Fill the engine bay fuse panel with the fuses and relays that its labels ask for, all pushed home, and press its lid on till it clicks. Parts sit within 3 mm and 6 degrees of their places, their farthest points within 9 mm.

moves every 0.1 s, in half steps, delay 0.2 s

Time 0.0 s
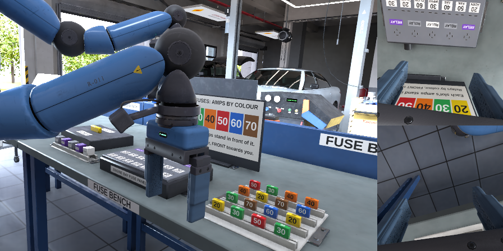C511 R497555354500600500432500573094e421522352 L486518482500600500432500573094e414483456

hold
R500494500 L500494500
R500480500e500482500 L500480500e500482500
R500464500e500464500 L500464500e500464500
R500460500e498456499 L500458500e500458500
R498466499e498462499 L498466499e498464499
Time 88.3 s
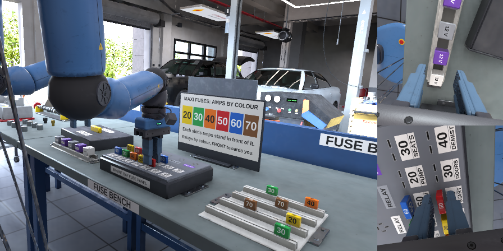C511 R476567445500600500435500424024e455513367 L404555499500600500565500576044e371513428

R508464494
R535462476
R563470457
R581482443
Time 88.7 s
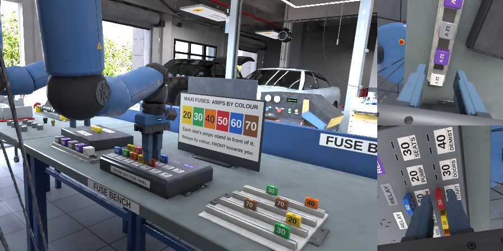C511 R478562443500600500435500424024e455513366 L404555499500600500565500576044e371513428

R587490436
R590496433
R590500435
R589500437
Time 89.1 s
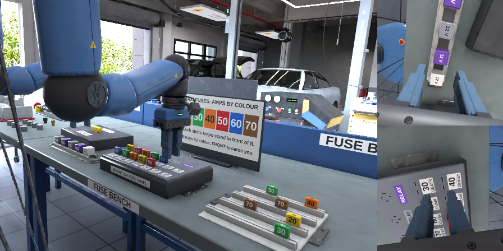C511 R495558431499600501435500424024e455513363 L404555499500600500565500576044e371513428

R591500437
R594500436
R592500435499500498500
R592500435
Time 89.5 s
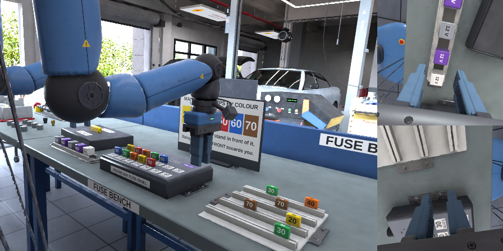C511 R515558416499600501435500424024e458513363 L404555499500600500565500576044e371513428

R592500435
R592502435
R592504435
R592510435
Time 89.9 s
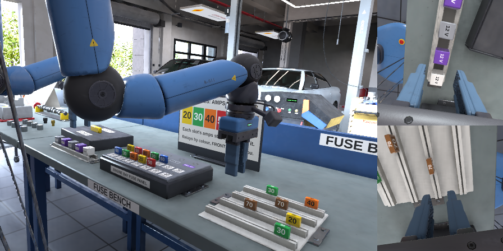C511 R535558402500600501435500424024e467512366 L404555499500600500565500576044e371513428

R587518438
R569534450
R550546466
R527542482
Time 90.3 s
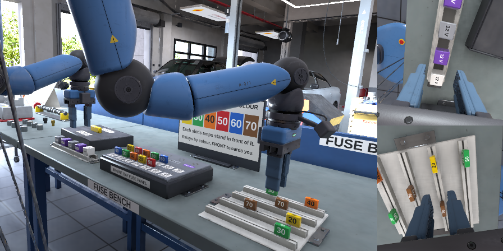C511 R554562389500600500435500424024e478509366 L404555499500600500565500576044e371513428

R510528494
R500514500
hold
hold
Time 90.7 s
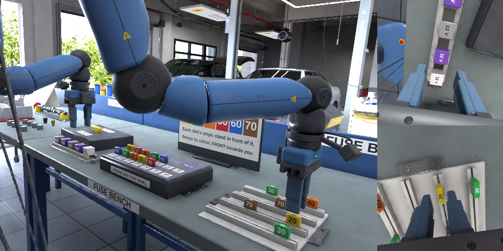C511 R559570385500600500435500424024e481508366 L404555499500600500565500576044e371513428

hold
R500514500
R501528498
R501526498
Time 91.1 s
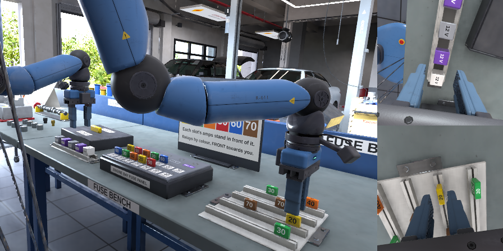C511 R559570385500600500435500424024e481508366 L404555499500600500565500576044e371513428

R500516500500500500476
R500510500
R500506500
hold
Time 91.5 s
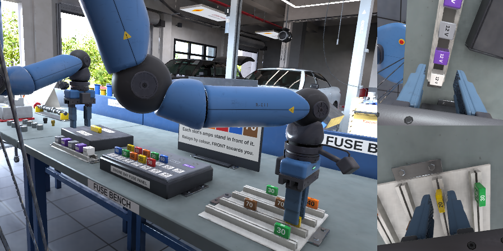C511 R559575385500600500435500424024e482508366 L404555499500600500565500576044e371513428

hold
hold
hold
hold
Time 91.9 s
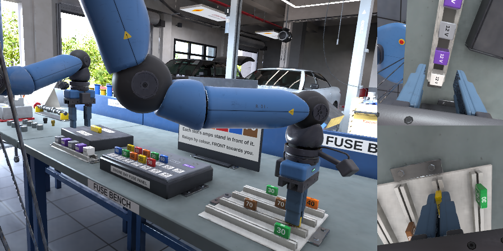C511 R559576385500600500435500424008e482508366 L404555499500600500565500576044e371513428

R500482500
R497462503
R486440513
R471428525
R451436543
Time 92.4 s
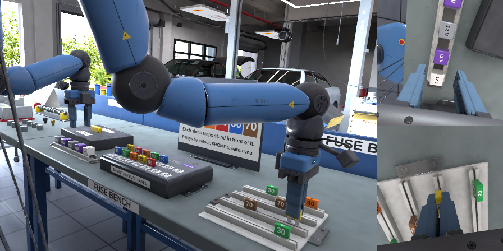C511 R558568386500600500435500424008e480508366 L404555499500600500565500576044e371513428

R435452559
R426472569
R423484571
R423492571
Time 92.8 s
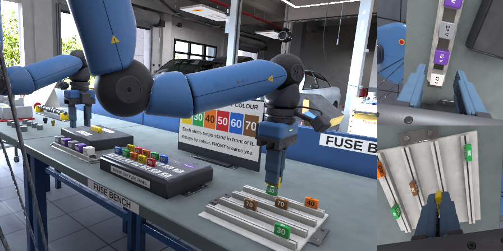C511 R545557398501600500435500424008e472510367 L404555499500600500565500576044e371513428

R421498572
R421502572
R423502573
R423500573
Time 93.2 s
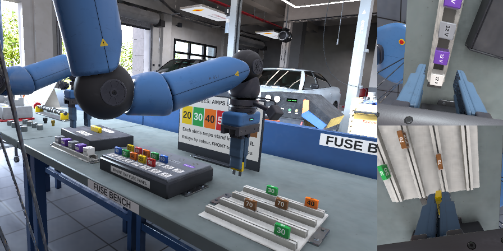C511 R528556414501600500435500424008e464512367 L404555499500600500565500576044e371513428

R423500573
R423500573
R423502571
R423504571
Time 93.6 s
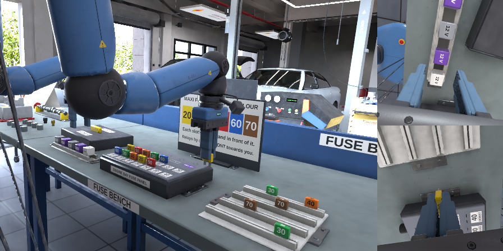C511 R511556430501600500435500424008e461512369 L404555499500600500565500576044e371513428

R426508569
R437518560
R453526545
R475528524
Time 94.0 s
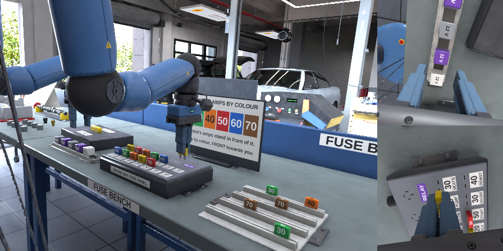C511 R495558444500600499435500424008e460511373 L404555499500600500565500576044e371513428

R492524508
R498514499
hold
hold
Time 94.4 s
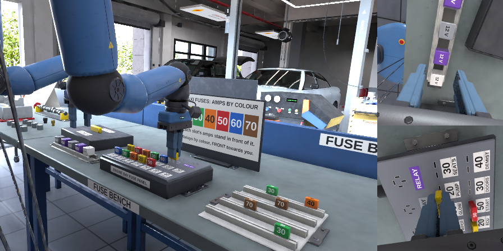C511 R492563447500600500435500424008e460511375 L404555499500600500565500576044e371513428

hold
R500504500
R500510500
R500512500
R500514500
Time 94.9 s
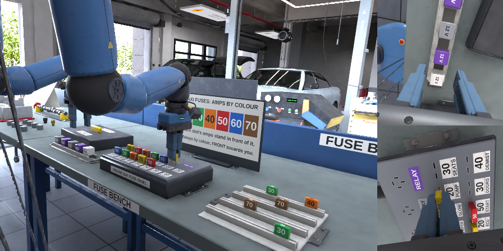C511 R492564447500600500435500424008e459511374 L404555499500600500565500576044e371513428

R500518500
R500524500
R500528500
R500532500
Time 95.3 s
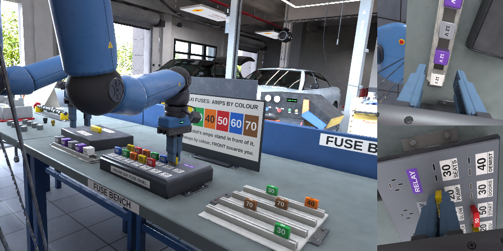C511 R492567447500600500435500424008e460511374 L404555499500600500565499576044e371513428

R500528500
hold
hold
hold
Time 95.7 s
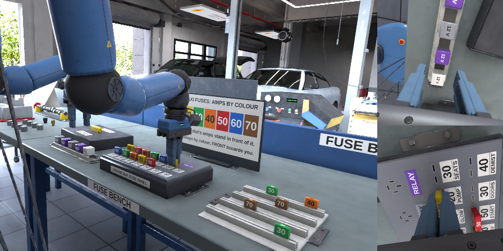C511 R492568447500600500435501424008e460511375 L403554498500600501565499576044e371513428

R500514500
R500502500500500500516
R500498500
hold
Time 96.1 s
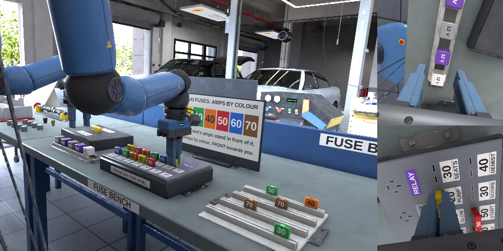C511 R492568447500600500435500424008e459511374 L403555499500600500565499576044e371513428

hold
R498496499
R501480498
R509466498
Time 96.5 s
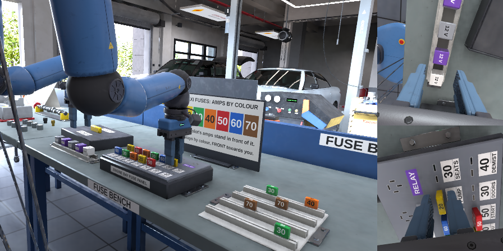C511 R492568447500600500435500424024e459511374 L404555499500600500565500576044e371513428

R536464489
R564468478
R582478470
R594488467
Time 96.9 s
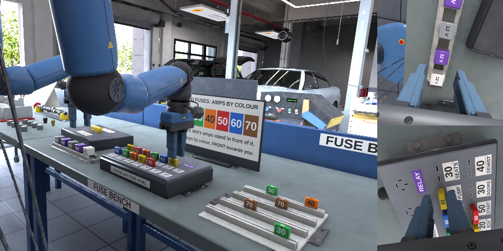C511 R497561446500600500435500424024e461511375 L404555499500600500565500576044e371513428

R598496464
R598498464
R598498466
R596500465
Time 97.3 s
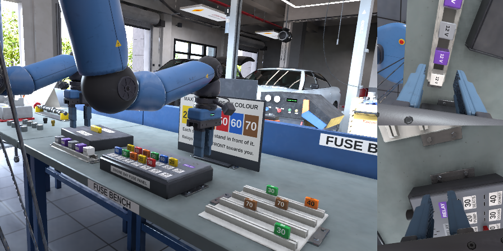C511 R518559438500600500435500424024e468510377 L404555499500600500565500576044e371513428

R596502465
R598504466
R596512465
R591522468
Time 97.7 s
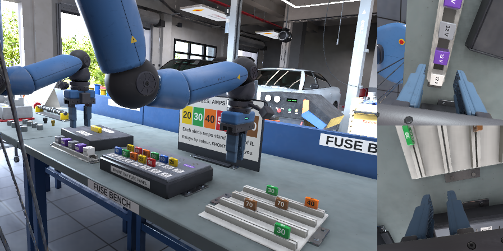C511 R539559431500600500435500424024e479506380 L404555499500600500565500576044e371513428

R571534475
R546542483
R520538493
R504526499
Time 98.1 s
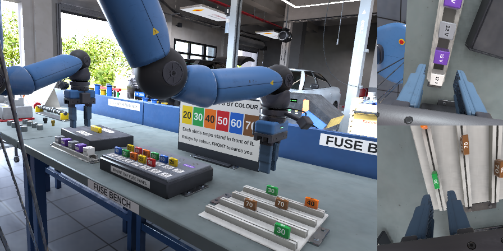C511 R557565424500600500435500424024e490502382 L404555499500600500565500576044e371513428

R498514499
hold
hold
hold
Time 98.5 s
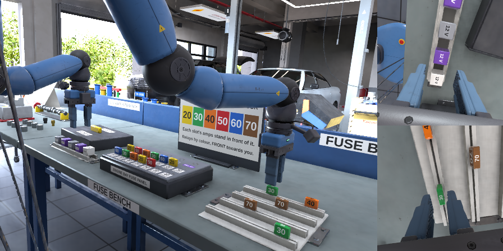C511 R559570424500600500435500424024e491501382 L404555499500600500565500576044e371513428

R498514499
R498528499
R500526500
R500516500500500500476
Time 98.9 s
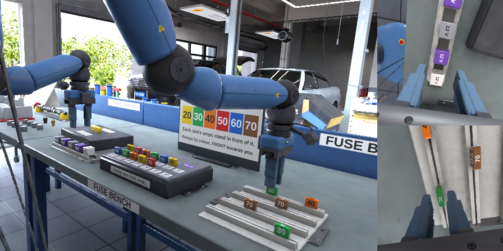C511 R558573423500600500435500424024e491501382 L404555499500600500565500576044e371513428

R500508500
R500504500
hold
hold
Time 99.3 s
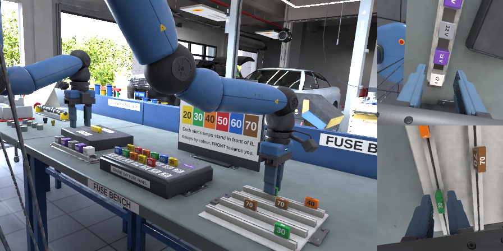C511 R558576423500600500435500424018e491501382 L404555499500600500565500576044e371513428

R500500500
hold
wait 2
R500480500
R496458501
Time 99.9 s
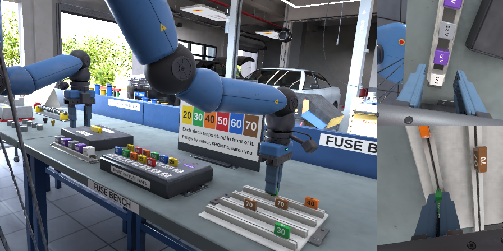C511 R558576423500600500435500424008e491501382 L404555499500600500565500576044e371513428

R476436504
R450424508
R422434513
R402456520
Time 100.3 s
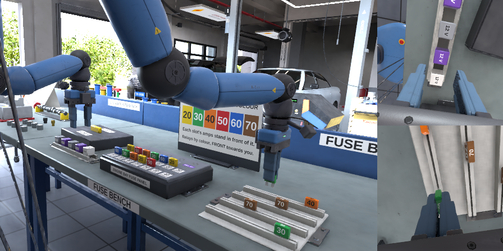C511 R553563424501600500435501424008e486504380 L404555499500600500565500576044e371513428

R391476521
R389488520
R387496520
R387500522
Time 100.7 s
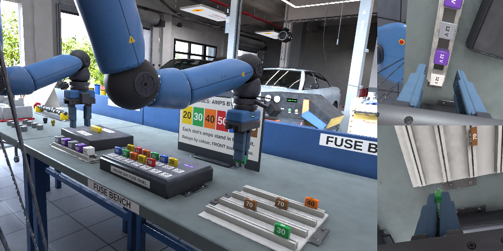C511 R531556429501600500435501424008e472509376 L404555499500600500565500576044e371513428

R387502522
R387502522
R387504522
R391508521
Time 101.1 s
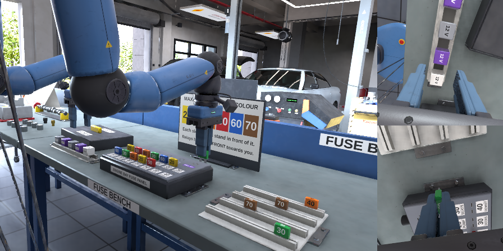C511 R506556434501600500435501424008e460512370 L404555499500600500565500576044e371513428

R404518518
R424526513
R456530509
R485528502
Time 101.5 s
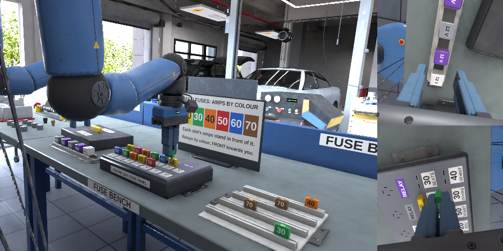C511 R486559438501600500435501424008e455513365 L404555499500600500565500576044e371513428

R498516499
hold
hold
hold
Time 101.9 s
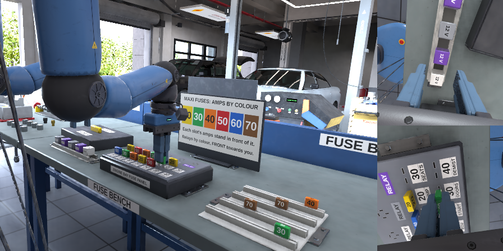C511 R484563438500600500435500424008e454513364 L404555499500600500565500576044e371513428

R498504499
R499510502
R500514500
R500514500
R500518500
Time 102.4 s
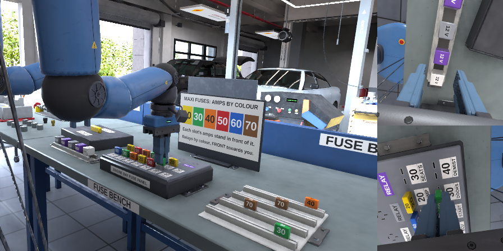C511 R484565438500600500435500424008e454513364 L404555499500600500565500576044e371513428

R500524500
R500528500
R500534500
R500528500
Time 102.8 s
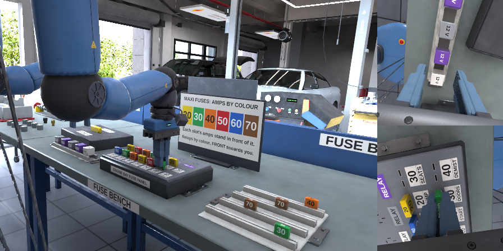C511 R484568438501600500435501424008e454513364 L403555499500600501565499576044e371513428

hold
hold
R500514500
R500502500500500500516
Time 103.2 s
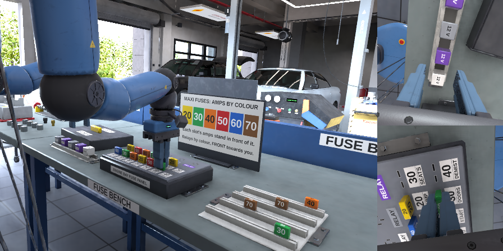C511 R484568438501600500435501424008e455513364 L403555498500600501565499576044e371513428

R500498500
hold
R500498500500500500500
hold
